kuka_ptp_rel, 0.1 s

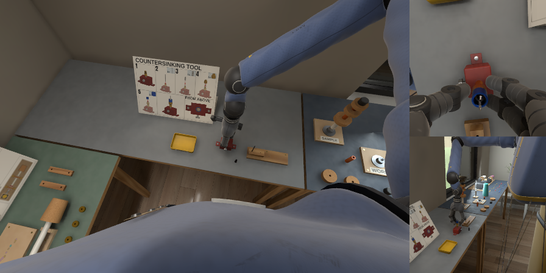R joints 90 29 -132 120 -52 -20 -159, 529 -145 88, 0 0 -100, 90 -44 0, 20, tips 0 -22 177, 15 21 178, -15 21 179. Torso joints 920. Camera 121 -10 916, 46 -3 -89, -7 -100 0

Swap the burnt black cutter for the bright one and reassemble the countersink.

PTP_REL {A1 0.06, A2 0.07, A3 -0.10, A4 0.07, A5 0.17, A6 -0.09, A7 -1.48}
GRIP(10.6)
SET_thumb({thumb_x 0.0, thumb_y 0.9, thumb_z 0.0})
SET_index({index_x 0.0, index_y -1.0, index_z 0.0})
SET_middle({middle_x 0.0, middle_y -1.1, middle_z 0.1})
